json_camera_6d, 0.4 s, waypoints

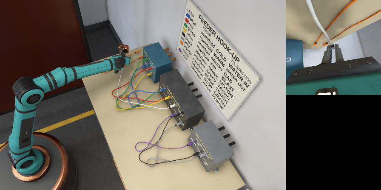R -128 -272 1679, 16 -29 94, -97 -21 10, 12. Camera 1352, 3 -53 -85
{"arm": {"position": [-0.128, -0.272, 1.679], "rotation": [-0.171, 0.932, 0.319, -0.972, -0.213, 0.101], "gripper": 0.012}}

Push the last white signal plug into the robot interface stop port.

{"arm": {"position": [-0.105, -0.279, 1.554], "rotation": [-0.223, 0.920, 0.323, -0.950, -0.280, 0.142], "gripper": 0.000}}
